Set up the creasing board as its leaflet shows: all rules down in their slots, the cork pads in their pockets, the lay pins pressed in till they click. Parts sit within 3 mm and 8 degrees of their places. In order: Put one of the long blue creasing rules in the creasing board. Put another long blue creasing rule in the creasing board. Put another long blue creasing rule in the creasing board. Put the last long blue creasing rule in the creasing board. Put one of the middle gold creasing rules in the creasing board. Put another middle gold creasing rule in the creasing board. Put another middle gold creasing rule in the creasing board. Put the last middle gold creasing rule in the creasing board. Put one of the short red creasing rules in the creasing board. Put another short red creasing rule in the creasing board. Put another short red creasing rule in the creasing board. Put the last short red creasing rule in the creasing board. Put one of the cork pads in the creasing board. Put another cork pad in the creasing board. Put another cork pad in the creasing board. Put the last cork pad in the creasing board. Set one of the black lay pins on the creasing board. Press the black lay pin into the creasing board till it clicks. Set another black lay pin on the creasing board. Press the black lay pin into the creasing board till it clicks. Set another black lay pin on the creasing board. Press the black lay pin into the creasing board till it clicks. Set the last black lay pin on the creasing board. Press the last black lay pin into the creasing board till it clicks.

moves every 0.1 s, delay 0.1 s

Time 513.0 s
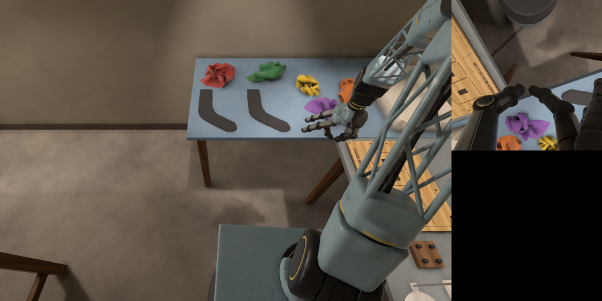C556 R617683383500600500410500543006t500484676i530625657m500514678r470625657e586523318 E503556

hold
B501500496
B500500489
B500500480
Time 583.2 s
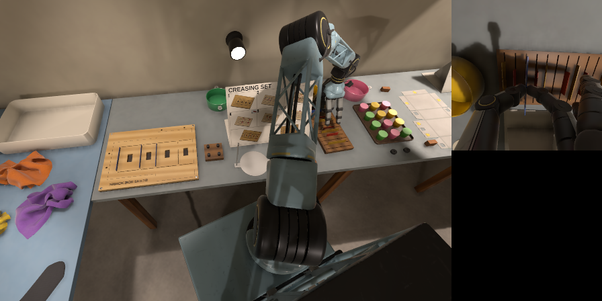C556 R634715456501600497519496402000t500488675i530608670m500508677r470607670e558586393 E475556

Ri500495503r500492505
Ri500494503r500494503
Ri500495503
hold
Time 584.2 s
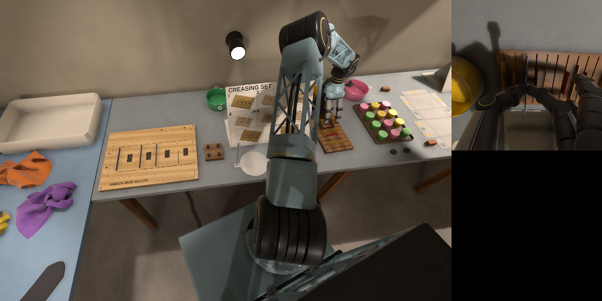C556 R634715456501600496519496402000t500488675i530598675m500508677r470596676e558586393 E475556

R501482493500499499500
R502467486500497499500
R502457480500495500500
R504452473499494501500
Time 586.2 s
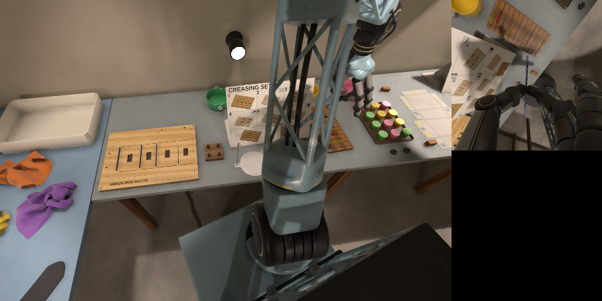C556 R608645403504600496564494423000t500488675i530596676m500508677r470595676e534517337 E475556

R440498491499490501500
R439499492499489500500
R440499492499489500500
R441501492498490500500
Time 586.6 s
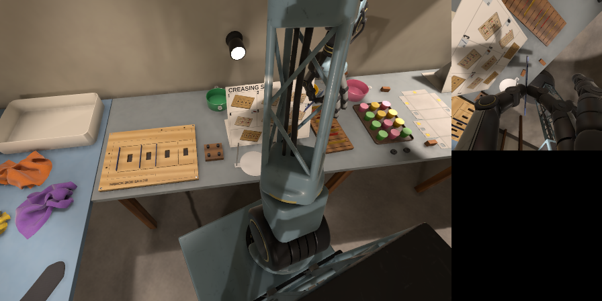C556 R584644399504600495575494434000t500488675i530596676m500508677r470595676e527511322 E475556

R442502493499490501500
R441504494499490501500
R441506493499490501500
R441508494499490500500
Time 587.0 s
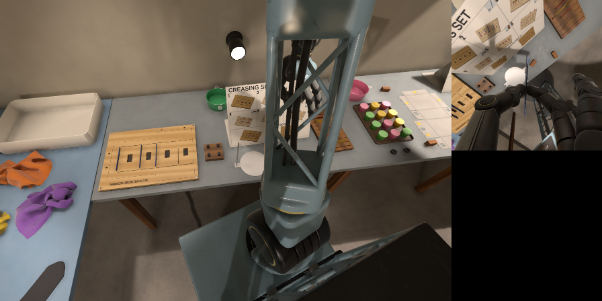C556 R560645396505600495584493446000t500488675i530596676m500508677r470595676e524507312 E475556

R442511494499490500500
R443513495499490501500
R443516495499490501500
R444518497500490501500
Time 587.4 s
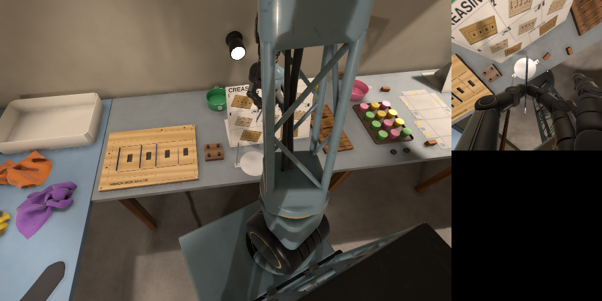C556 R536649394507600494590492458000t500488675i530596676m500508677r470595676e519507309 E475556

R444521497500489501500e475506507
R446524497499490501500
R447526498499490500500
R448528499500491500500
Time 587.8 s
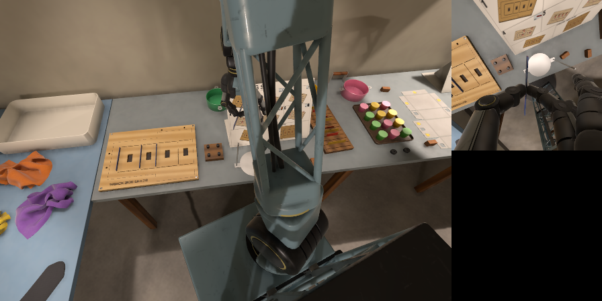C556 R513658392507600494596491472000t500488675i530596676m500508677r470595676e509510312 E475556

R450530500500491501500
R451533501500491501500
R452535501500491501500
R452536501500491501500
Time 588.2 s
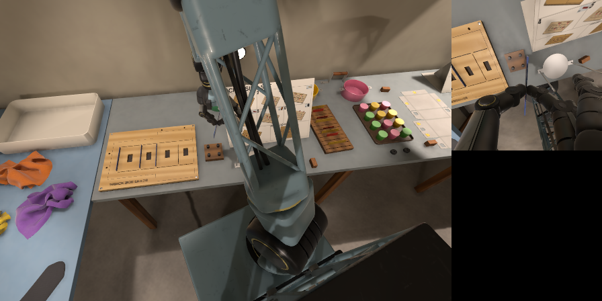C556 R492670392509599495598490485000t500488675i530596676m500508677r470595676e496516318 E475556

R454535502500491501500
R454536502500491500500
R454536502500492500500
R454537501500492501500
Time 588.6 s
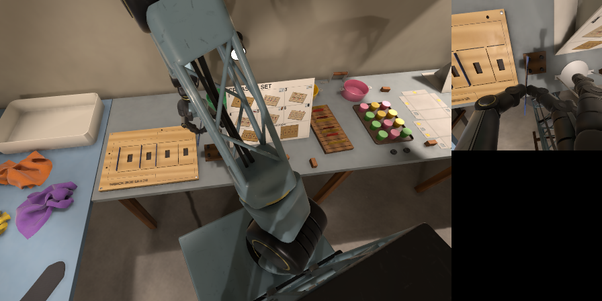C556 R473685392510599495599490498000t500488675i530596676m500508677r470595676e482526325 E475556

R456538502501492501500
R459539502501493501500
R463540501500494501500
R472537502500495501500
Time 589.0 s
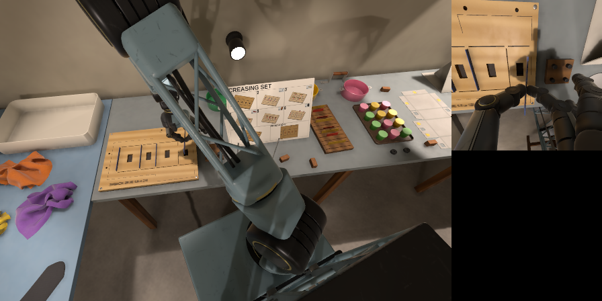C556 R455701393511599496599490509000t500488675i530596676m500508677r470595676e468538331 E475556

R483530502
R491521501501499501500
R497513500
R500507500
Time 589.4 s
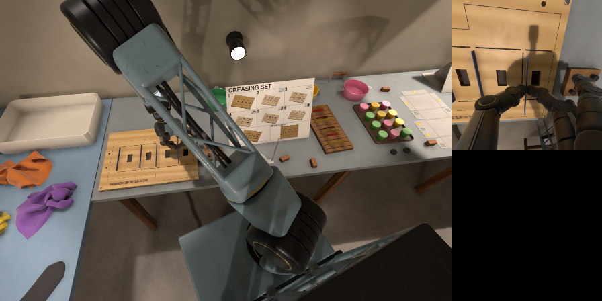C556 R446714393511599496598490514000t500488675i530596676m500508677r470595676e460548336 E475556

R501503501
R500502501
R501502501
hold
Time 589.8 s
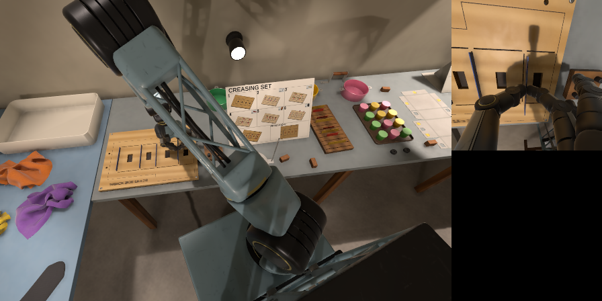C556 R446716393510599497599490514000t500488675i530596676m500508677r470595676e459549337 E475556

hold
hold
R498503499500500501500
R497507498500500502500
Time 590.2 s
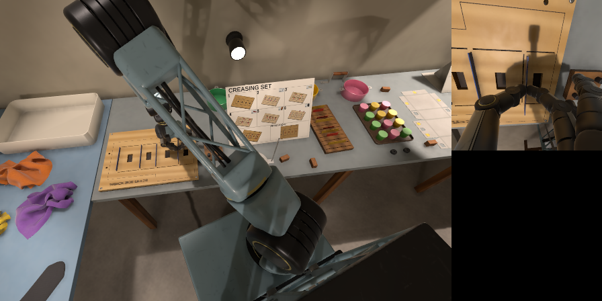C556 R446717393510599497599490514000t500488675i530596676m500508677r470595676e459549337 E475556

R498508498500500502500
R500506499
R501504500
R500504501
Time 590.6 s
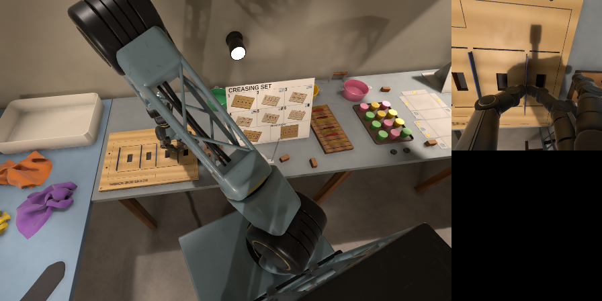C556 R445719393508600497599492514000t500488675i530596676m500508677r470595676e460551339 E475556

R500504501
R500503502
R500503501502500500500
R500504500503500501500
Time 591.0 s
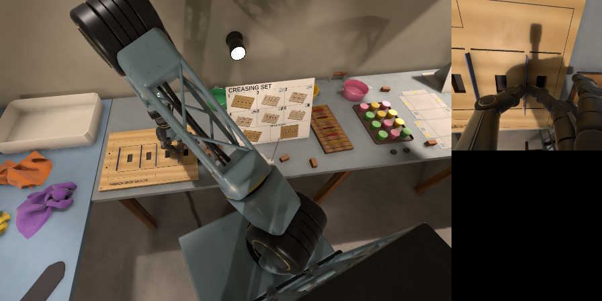C556 R445721393508600497599492514000t500488675i530596676m500508677r470595676e459552340 E475556

hold
hold
R500499500
hold
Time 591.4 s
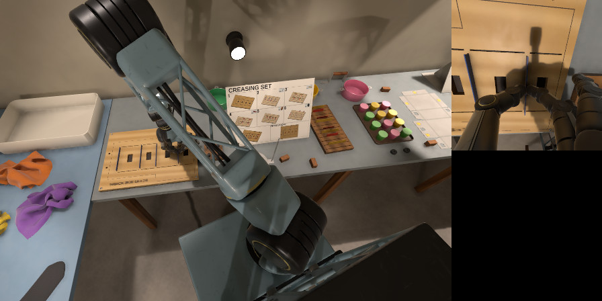C556 R445722393507600499599493514000t500488675i530596676m500508677r470595676e459552340 E475556

Rt500508497m500488495
Rt500503499m500496498
Rt500499500m500501500
hold
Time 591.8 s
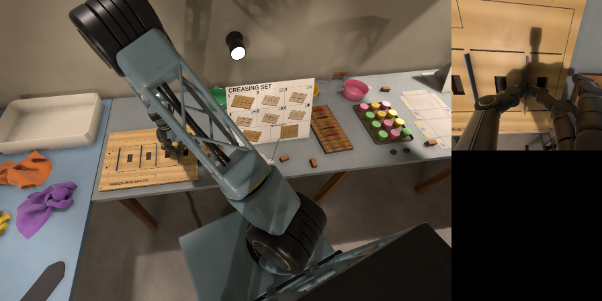C556 R445722393507600499599493514000t500488675i530596676m500508677r470595676e459552340 E475556

Rt500499500
Rt500499500m500500499
Rt500497500m500502500
Rt500495500m500504500
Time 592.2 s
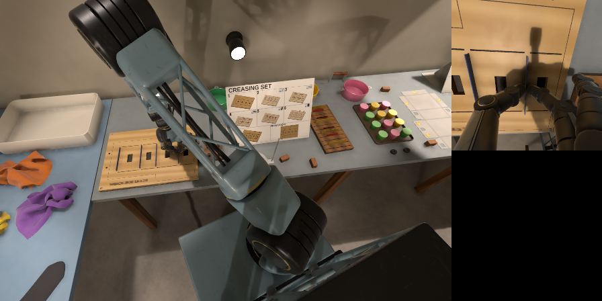C556 R445722393507600499599493514000t500486676i530596676m500510677r470595676e459552340 E475556

Rt500496500i500511494m500506501r500511495
Ri500517490r500517491
Ri500520487r500517491
Rt500499500i500518487m500502500r500516489
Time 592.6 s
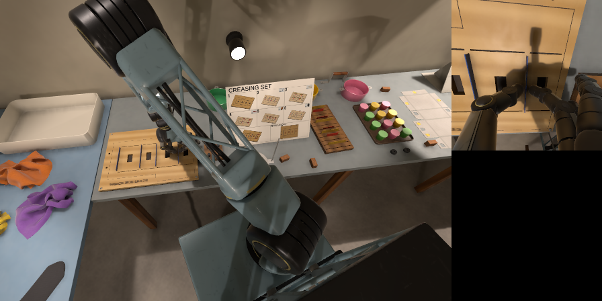C556 R445722393507600499599493514009t500482676i530605672m500515678r470603672e459552340 E475556

R500499500i500513490r500514489
R500494500r500511491
R501488500t500501500i500504496m500499500r500508494
R505480500500499500500i500502498m500498500
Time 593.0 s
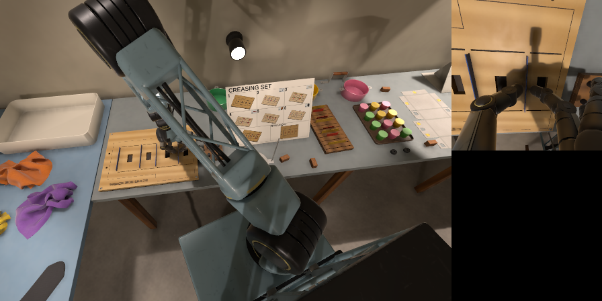C556 R445721393507600499599493514012t500481676i530623659m500516678r470621660e459551339 E475556

R511474499500498499500t500507497i500497502m500489496r500497503
R521466499500496500500t500502500i500501499m500498500r500499500
R530462499500493500500t500504499i500499501m500494498r500499501e532467491
R540462500500491500500t500509497i500495504m500488495r500496503
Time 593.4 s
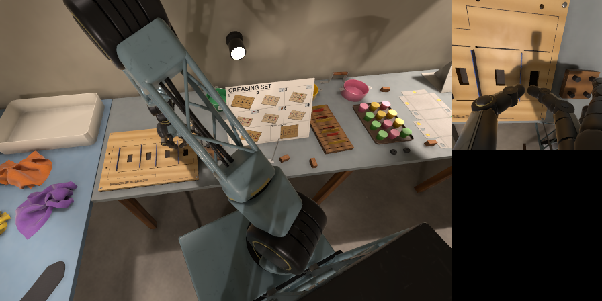C556 R450711393507600500598493517002t500485674i530622659m500510676r470622659e465543335 E475556

R546467499499490500500t500498501i500501499m500503501r500502498
R550473498499489500500t500502500i500499501m500497500r500499501
R553477498500489499500t500497502i500504497m500506503r500504497
R554479498500489499500i500503498
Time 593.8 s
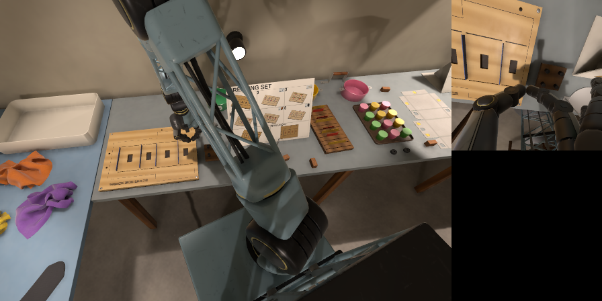C556 R467697392507600501595494530000t500486675i530622659m500509676r470622659e481530333 E475556

R553479498500489500500m500505502
R554480499499488500500
R556480500499488500500
R555482500500488499500
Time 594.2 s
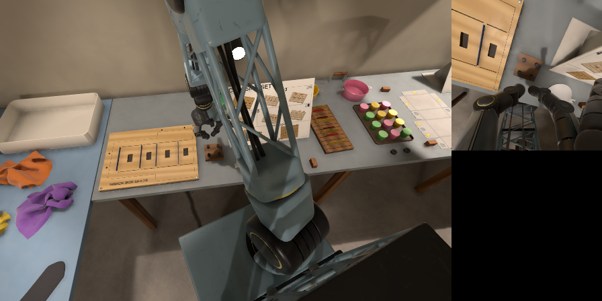C556 R489688392506600502589494545005t500485676i530625657m500513678r470624658e497521330 E475556

R555483501500488499500
R556485501500488499500
R557486503500487500500
R557488502500487500500
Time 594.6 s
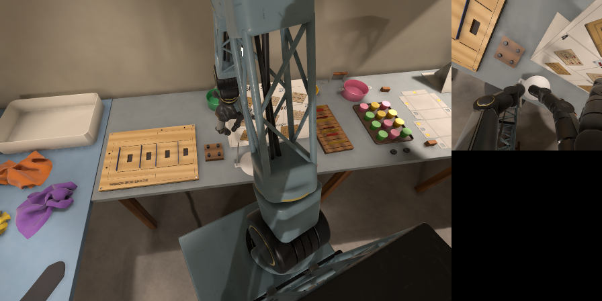C556 R512681392506600503579494561005t500485676i530625657m500513678r470624658e513515327 E475556

R557489503500487500500
R557490504499487499500
R557492505499487499500
R557494505500487500500
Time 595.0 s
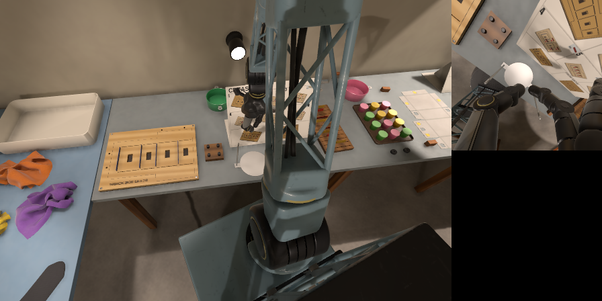C556 R536677393504600504566494575005t500485676i530625657m500513678r470624658e527512325 E475556

R557495506500487500500
R558496506500487500500
R558497507500487499500
R558499507500487499500
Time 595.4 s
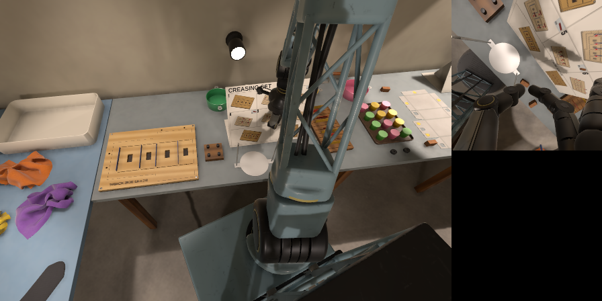C556 R559675396503600504551495586005t500485676i530625657m500513678r470624658e539512327 E475556

R557500508500487500500
R557501509500488500500
R557502509500488500500
R556505510500487500500
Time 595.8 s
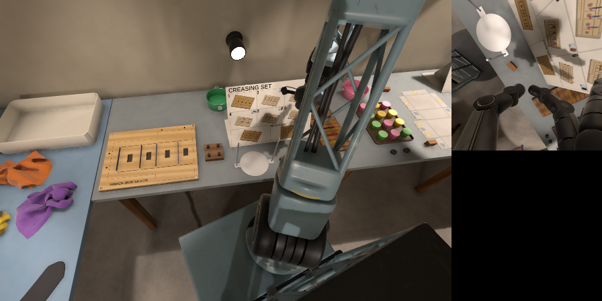C556 R582674399502600505534495594005t500485676i530625657m500513678r470624658e551515330 E475556

R556507511500487499500e537514512
R556509513500488499500e537516513
R555512514500489500500
R552517517500489500500
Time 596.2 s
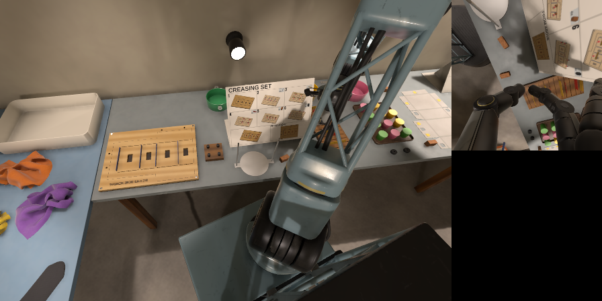C556 R605677404501600504516496599005t500485676i530625657m500513678r470624658e566520335 E475556

R548522520500489500500
R542529523501489499500
R536535525501489499500
R530541526501489499500
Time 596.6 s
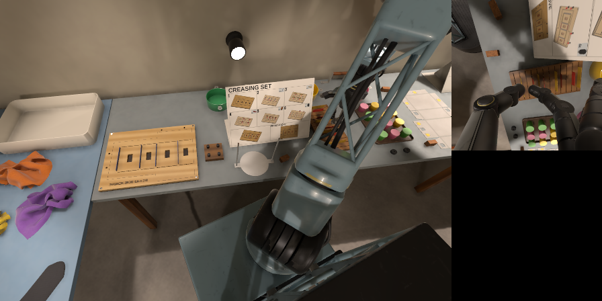C556 R625686412499600504500496600005t500485676i530625657m500513678r470624658e581531344 E475556

R526543526500490500500
R521544524501491500500
R517541520501492499500
R512534514501495499500
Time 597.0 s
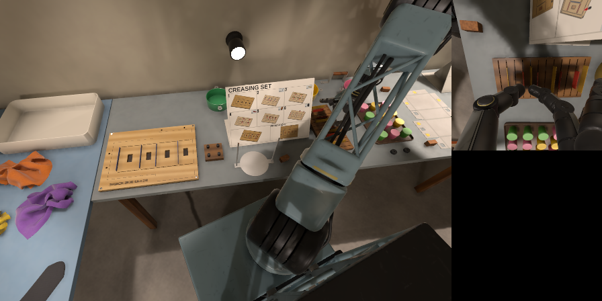C556 R637703422498600503485497599005t500485676i530625657m500513678r470624658e594548355 E475556

R506526509
R502516504
R500509502
hold
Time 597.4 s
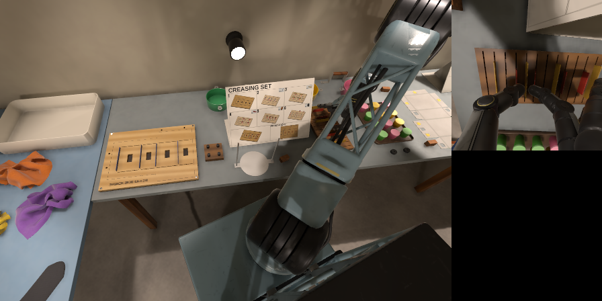C556 R640715426499600503481497598005t500485676i530625657m500513678r470624658e599558361 E475556

R499502500
hold
R499500500500499500500
hold
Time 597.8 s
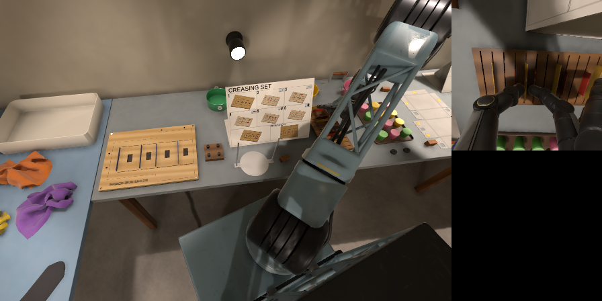C556 R640716426499600504481496598005t500485676i530625657m500513678r470624658e599558361 E475556

hold
R500507499
R499515499
R499518500
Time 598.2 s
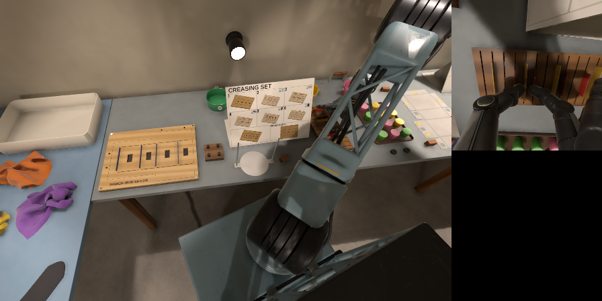C556 R640717427499600504480496598005t500485676i530625657m500513678r470624658e600559361 E475556

R500515500
R500508499
R500503499
R499502500m500503501
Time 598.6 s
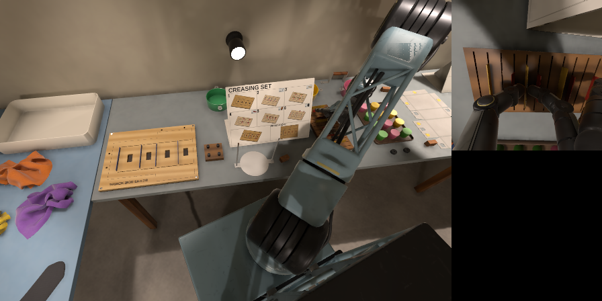C556 R640722426499600504480496598003t500485676i530625657m500511677r470624658e601563363 E475556

Rt500502500m500501501
Rt500505500m500497501
hold
Rt500501500m500502501
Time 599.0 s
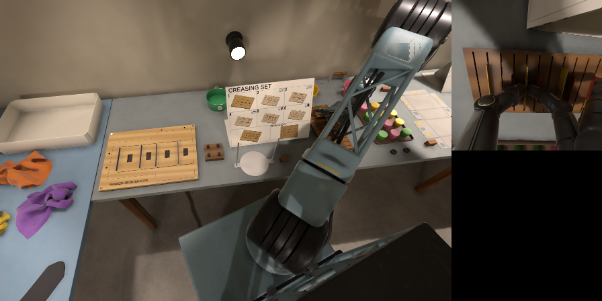C556 R640723426499600504480496598000t500487676i530625657m500509678r470624658e601563363 E475556

Rt500504498i500499501m500495497r500499500
Rt500508496i500495504m500489494r500496503
R499500501t500511495i500491508m500484492r500492506
R500494500t500510495r500492506
